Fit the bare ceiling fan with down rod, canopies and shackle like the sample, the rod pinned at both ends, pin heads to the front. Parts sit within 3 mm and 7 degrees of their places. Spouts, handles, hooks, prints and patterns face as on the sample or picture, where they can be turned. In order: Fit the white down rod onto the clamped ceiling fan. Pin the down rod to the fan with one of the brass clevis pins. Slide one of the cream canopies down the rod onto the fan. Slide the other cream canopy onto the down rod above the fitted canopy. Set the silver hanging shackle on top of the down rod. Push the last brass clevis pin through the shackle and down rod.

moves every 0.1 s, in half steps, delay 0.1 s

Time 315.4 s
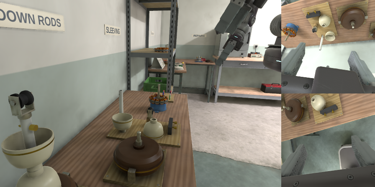C517 R596522466449583478521537590094e647409474 L565492390464589529438501421094e641399379

hold
B502497501
B507489502
B513478505
R498502510 B520467507
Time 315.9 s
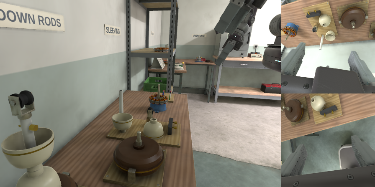C517 R595522469449583478521537591094e645409479 L565492393464588530439502421094e640399384

B526459509
L497498512 B530452511
R497500503 B533447512
B534445512
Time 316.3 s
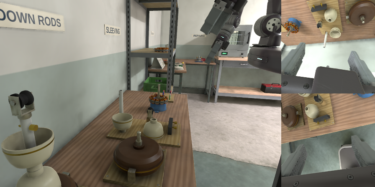C517 R587522491450583476518537591094e637409501 L559492414463589528441501419094e635399405

B534446512
B532449512
B529454511
B525461509
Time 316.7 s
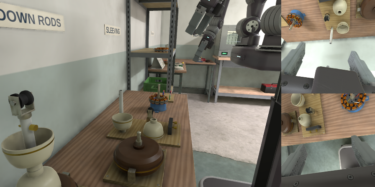C517 R577522514451583474515538592094e627409525 L552492436462589526444501417094e629399429

B519470507
B512481504
B505492502
hold
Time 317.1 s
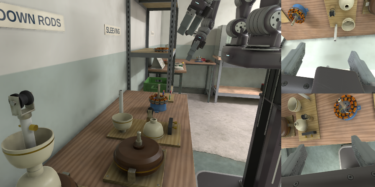C517 R572523523451583473513538592094e623409534 L548492445462589526446501416094e626399439

hold
L501500497
hold
hold
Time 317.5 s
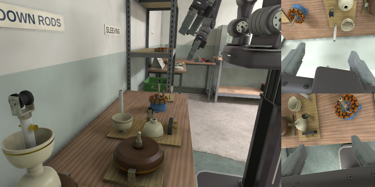C517 R573522521451583474513537592094e623409534 L549492443462589526446501416094e626399439

hold
hold
hold
hold
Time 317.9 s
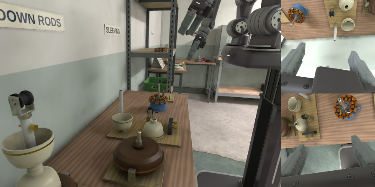C517 R573522522451583473513537592094e623409534 L549492444462589526446501416094e626399439

L500504500496504501500
L496520501488516502500
L490542501476532504500
L485564501464550506500
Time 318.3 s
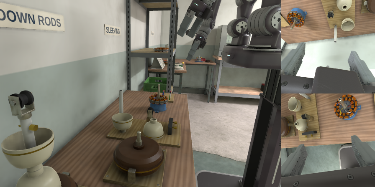C517 R573522522451583473513537592094e623409534 L548497444463590522436493424094e621400438

L484584502455568510500
L487600507445586511500
L492606513436600512500
L497608520434614511500
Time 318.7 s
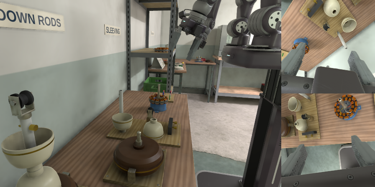C517 R573522522451583474513537592094e623409534 L545517445466594507407468482094e602405440

L504606528434622511500e397552545
L512600534436624510500e412562557
L519588536440620511500
L524574538446610510500
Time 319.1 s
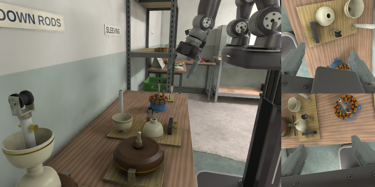C517 R573522522451583474514537592094e624409534 L546539452461592496436476573094e582418451

L527560535457596509500
L525544529467578508500
L520530521477556506500
L514516510486532503500
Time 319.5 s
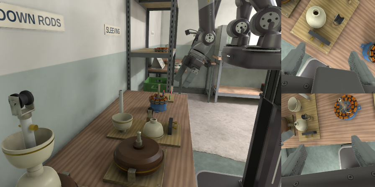C517 R573522522451583473513537592094e624409534 L551549458454589497490498599094e575429461

hold
hold
hold
hold
hold
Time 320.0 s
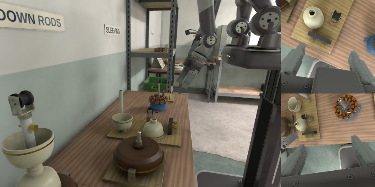C517 R573522522451583473513537592094e624409534 L551550458454588497495500600094e575430462

L502498499
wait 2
L480506505501496502500
L453514512499492504500
L430520518499488504500
L417526523499486504500
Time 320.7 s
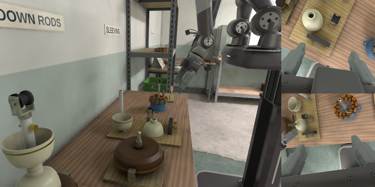C517 R573522522451583473513537592094e624409534 L545552460452588495491500600094e572433464

L411528523499484504500
L411528523498486505500
L411528523498486507500
L412532522500484506481
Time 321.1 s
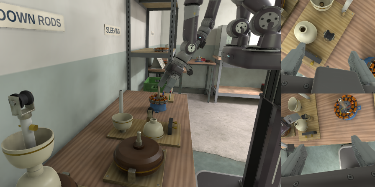C517 R573522522451583473513537592094e624409534 L525559465450586489480501598094e564442467

L414538522500484506500
L417542523499486504500
L419546522499488504500
L423552521500488506500
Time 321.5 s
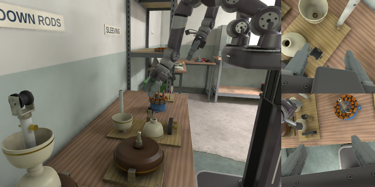C517 R573522522451583473513537592094e624409534 L506568470449584483469501595075e557456471

L424556520500488506500
L428554519500488506500
L440546515499490504500
L455534512499492504500
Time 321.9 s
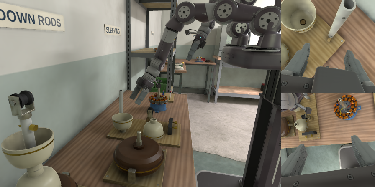C517 R573522522451583473513537592094e624409534 L490580473448583477460500592075e553475473

L477518506
hold
L500498500
hold
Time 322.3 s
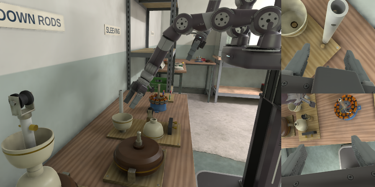C517 R573522522451583473513537592094e624409534 L486584475448582476457500591075e553480473

hold
L490502491500498500500
L480504479499496498480
L475506477
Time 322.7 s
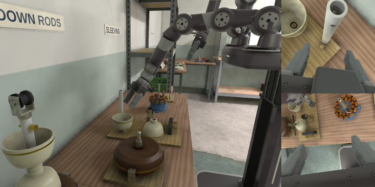C517 R573522522451583473513537592094e624409534 L484584474448582475457500590070e552482471

L474508480500498500500
L477510483
L481506488
L490502495
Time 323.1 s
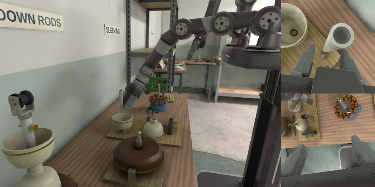C517 R573522522451583473513537592094e624409534 L478586469449582474455500589055e551487468

hold
hold
L502498499500500500460
L502498499500500500460
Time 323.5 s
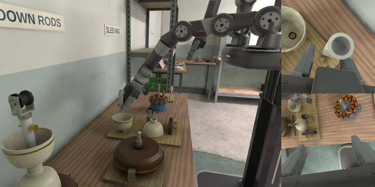C517 R573522522451583473513537592094e624409534 L477587469449582474455500589055e551488468

L502498499500500500460
L502498499501500502480
hold
hold
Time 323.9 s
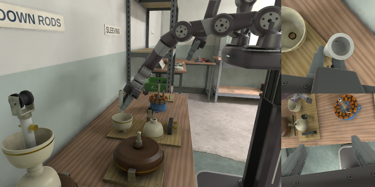C517 R573522522451583473513537592094e624409534 L477587469449582474455500589020e551488468

hold
L502478499
L502458499
L502450499500500500500
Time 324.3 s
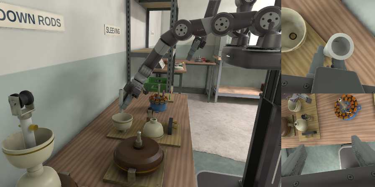C517 R573522522451583473513537592094e624409534 L477583469448582475455500590020e551484468

L504450499
L502438499
L503422497
L507408485500504500500
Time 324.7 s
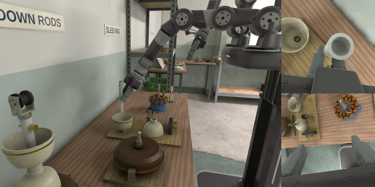C517 R573522522451583473513537592094e624409534 L477570469449582475456500590020e551471468

L515408469500508500500
L526432442498514501500
L539462418498520501500
L545484406500522500500
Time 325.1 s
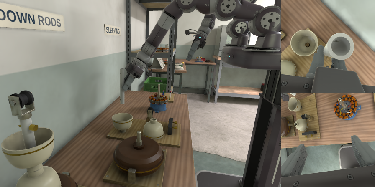C517 R573522522451583473513537592094e624409534 L482556458446581480465500594020e553453460

L547496405499524498500
L548500407499524498500
L548498409498524501500
L548498409498526501500
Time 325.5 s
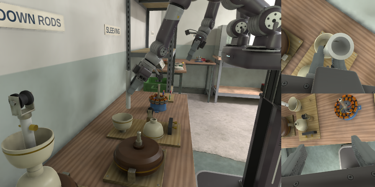C517 R573522522451583473513537592094e624409534 L492556438443582490483500598020e556446443

L547498409500526500500
L548500407500526500500e513488411
L548498409500526500500e513490411
L547498411500526500500e519494410
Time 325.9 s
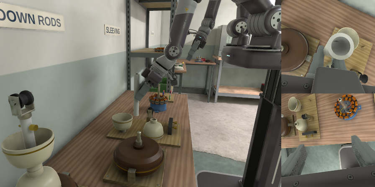C517 R573522522451583473513537592094e623409535 L502556418443582501502500600020e559444424

L547500411498524501500
L548498409498524501500
L547496411499524498500
L540496427499522498500
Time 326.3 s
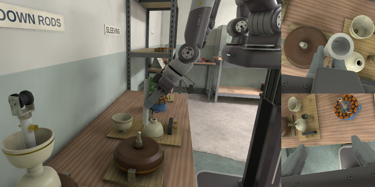C517 R573522522451583473513537592094e622409535 L512556399444582512519499598020e566444405

L529498445498516501500
L518498472498508501500
L508496493
hold
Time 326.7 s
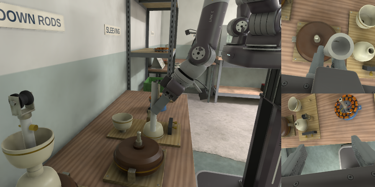C517 R573522522451583473513537592094e622409535 L516557391445582515527500596020e569444398

hold
hold
hold
L503496503
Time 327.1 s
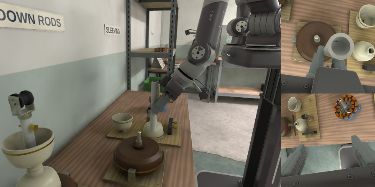C517 R573522522451583473513537592094e622409535 L516557391445582515527500596020e569444398

hold
L501496504
hold
hold
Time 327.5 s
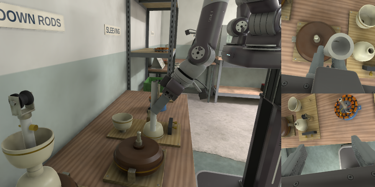C517 R573522522451583473513537592094e622409535 L516557391445582515527500596020e569444398

hold
L490484495
L475472490501502502500
L465474485
L459480480499500503500
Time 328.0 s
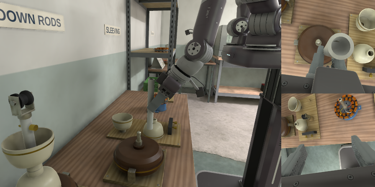C517 R573522522451583473513537592094e622409535 L511553389445582516528500596020e568443398

L461490480
L466498482
L481506490
L495510498
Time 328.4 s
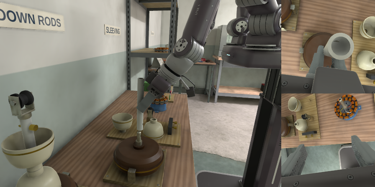C517 R573522522451583473513537592094e622409535 L504554385445582515527500596020e566447398

L503514501
L503516501
L503522501
L503528501
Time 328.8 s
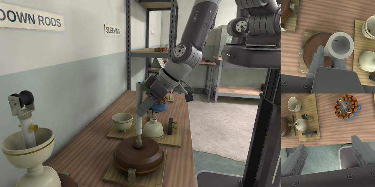C517 R573522522451583473513537592094e622409535 L504558385444582515527500596020e564451397

L503530501
L503526501
L503514501
hold
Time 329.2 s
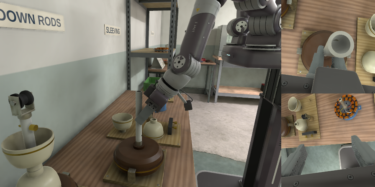C517 R573522522451583473513537592094e622409535 L504564385444582515527500596020e563455396

hold
hold
L503500503500500500519
hold
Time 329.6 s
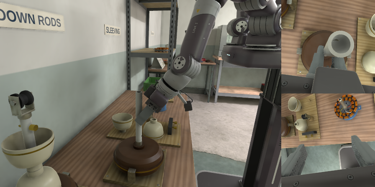C517 R573522522451583473513537592094e622409535 L504564385444581515527500596022e563456396

hold
hold
L506496500
L525494493
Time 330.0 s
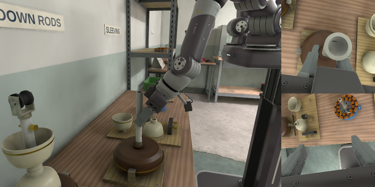C517 R573522522451583473513537592094e622409535 L504564385444582515527500596039e563456396

L549494489
L569498493
L578504504
L571514532500498500500
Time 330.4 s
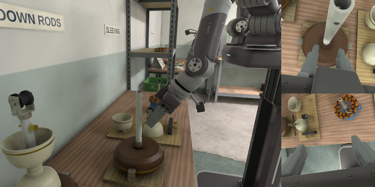C517 R573522522451583473513537592094e622409535 L517564384444581515527500596039e569452392

L559524558
L553530572500498500500
L551532579500498500493
L552534581500498500500
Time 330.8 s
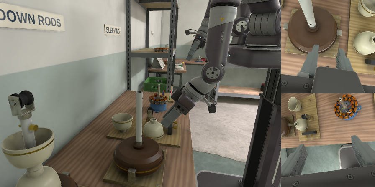C517 R573522522451583474514537592094e622409535 L529571398444581514525500597032e569455396

Re502500499 L550534582500496500500e476532529
L552534581
L552534581500498500500
L552534581500498500500
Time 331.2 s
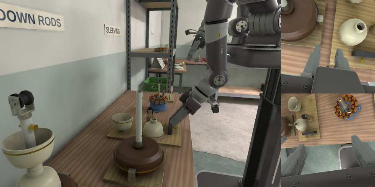C517 R573522522451583474513537592094e623409535 L539578416443581513523500597032e564462404

L550532582500498500500
L550532582500498500500
L549532580500498500500
L542528566502498499500
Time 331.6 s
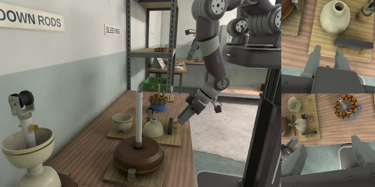C517 R573522522451583474514537592094e623409534 L550586433443582512521501598032e558474420

L532520550502498499500
L518510528
hold
hold
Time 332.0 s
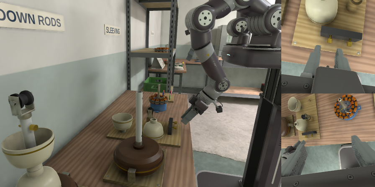C517 R573522522451583473513537592094e623409535 L554589440444582512520500598032e557479429

L502498499
L500500500
L489516506499500503500
L478534510499500504500
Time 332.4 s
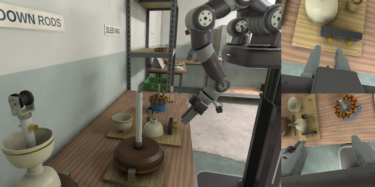C517 R573522522451583473513537592094e623409535 L553590440443581512520500598032e557480430

L476540511501498504500
L478538510501498504500
L485534505
L492528503
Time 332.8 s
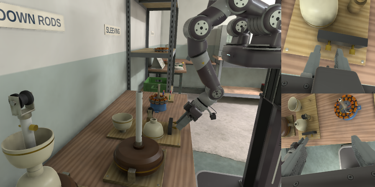C517 R573522522451583473513537592094e623409535 L547599442441580511519500598032e557488434

L498516501
hold
hold
L503498501500500500468
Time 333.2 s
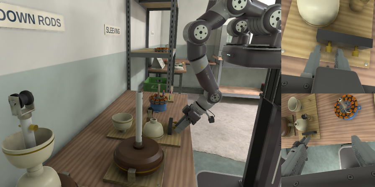C517 R573522522451583473513537592094e623409535 L547601442441580511519500598032e557490434

hold
hold
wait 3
L518498496
L533500492
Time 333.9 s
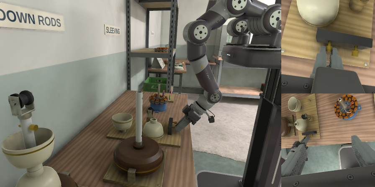C517 R573522522451583473513537592094e623409535 L547601442441580511519500598012e557491433

L543500491
L542500487
L520492472
L492480454
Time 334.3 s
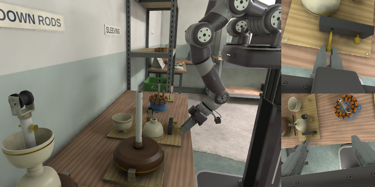C517 R573522522451583473513537592094e623409535 L556601440441580512519500598012e560493426

L468470439499500498500
L452464430499500496500
L444460426499502496500
L444460424
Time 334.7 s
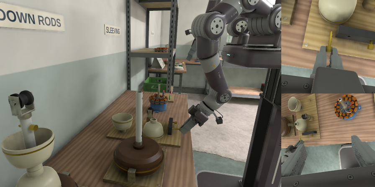C517 R573522522451583473513537592094e622409535 L548595426442581511520500598012e562481409

L444460424499500498500
L442458425499500496500
L442458427499500496500
L444460426
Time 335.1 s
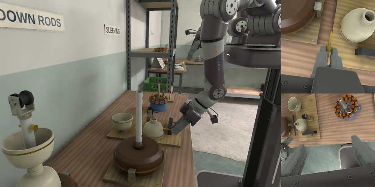C517 R573522522451583473513537592094e623409535 L535586410444582512521500598012e564468400

L448464429499500498500
L451468433
L457478437499500498500
L464490439
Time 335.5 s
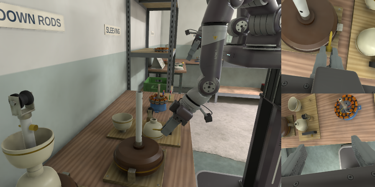C517 R573522522451583473513537592094e623409535 L524580394445583511521500598012e565463395

L469496443
L475498454
L487498475
L497498492
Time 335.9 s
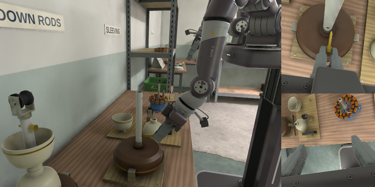C517 R573522522451583473513537592094e623409535 L517580383446583511521500598012e566465391

hold
hold
hold
hold
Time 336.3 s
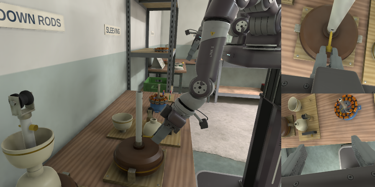C517 R573522522451583473513537592094e623409535 L517580382446583511520500598012e566466390

L499498504
L496498506
L491498505
L491498505
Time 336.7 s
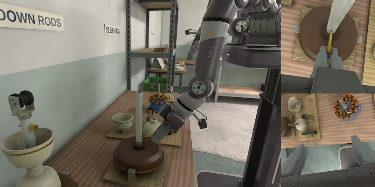C517 R573522522451583473513537592094e623409535 L516580383446583511521500598012e565466391

L491498505
L491496503
L491496503
L491498503
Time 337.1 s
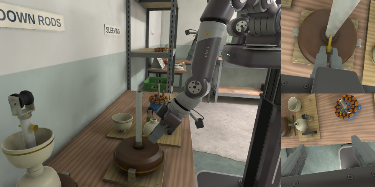C517 R573522522451583473513537592094e623409535 L514580384446583511521500598012e564466392

L491498505
L491498505
L491496503
L491496503
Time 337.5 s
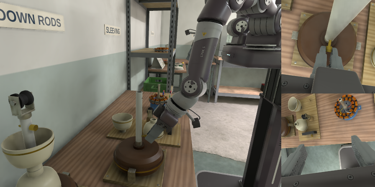C517 R573522522451583473513537592094e623409535 L511580384446583511520500598012e563467393

L491496503
L491496505500500500500
L491498505
L493498505
